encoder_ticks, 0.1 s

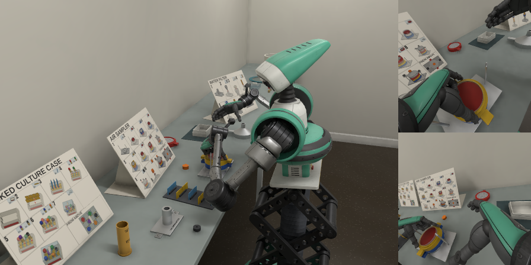R joints -16 42 43 126 101 -75 25, 377 -294 180, -1 82 -57, 100 1 0, 96, tips 15 -25 115, 21 119 116, 4 119 118, -13 120 113, -28 116 93. L joints 44 31 -56 130 39 -75 57, 361 -70 80, -18 -38 -91, -90 44 0, 68, tips 15 9 124, 15 -104 124, 6 -43 71, -10 -40 62, -22 -39 55. Torso joints 252. Base. Camera -118 1485 828, 32 -88 -36, -94 -34 -1
1865,2528,2538,3479,3193,1198,2335,96,15,-25,115,21,119,116,4,119,118,-13,120,113,-28,116,93,2545,2401,1415,3528,2493,1195,2701,68,15,9,124,15,-104,124,6,-43,71,-10,-40,62,-22,-39,55,252,0,0,2048

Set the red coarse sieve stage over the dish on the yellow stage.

1865,2528,2538,3479,3193,1198,2335,96,15,-25,115,21,119,116,4,119,117,-13,120,113,-28,116,93,2546,2400,1415,3528,2493,1194,2701,68,15,10,124,15,-103,125,6,-44,73,-10,-40,63,-21,-39,59,252,0,0,2048
